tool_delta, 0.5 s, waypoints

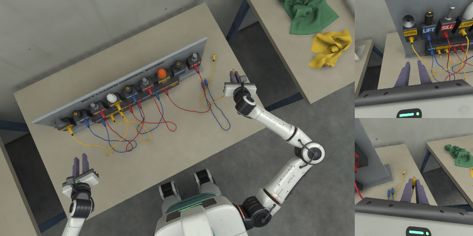R 271 1094 341, 2 71 71, 100 0 -3, 12. L -419 1044 -54, -32 70 63, 89 0 45, 26. Base. Camera 1284, 0 99 12, 100 0 0

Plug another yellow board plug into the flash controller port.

R479423423513499487488 L500500500 B500500500
